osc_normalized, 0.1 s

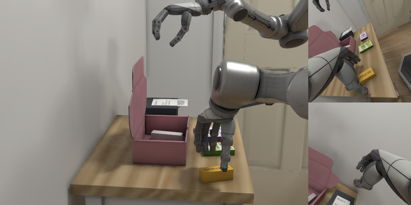R 527 -381 281, 43 18 -88, 90 -12 41, 33, tips 15 26 134, 25 75 135, 7 75 135, -11 76 131. L 441 28 58, 0 0 -100, -18 98 0, 88, tips 10 1 134, 24 -103 135, 7 -103 135, -11 -104 131. Camera 645 935 449, -6 -96 -27, -100 6 0

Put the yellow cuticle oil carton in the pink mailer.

[0.000, 0.000, 0.000, 0.000, 0.000, 0.000, 0.36, 0.000, 0.000, 0.000, 0.000, 0.000, 0.000, 0.000, 0.000, 0.000, 0.000, 0.000, 0.000, 0.000, 0.000, -0.045, 0.000, 0.000, 0.000, -0.55, 0.005, -0.013, 0.000, 0.000, 0.011, 0.000, 0.000, 0.015, 0.000, 0.000, 0.008, 0.000]
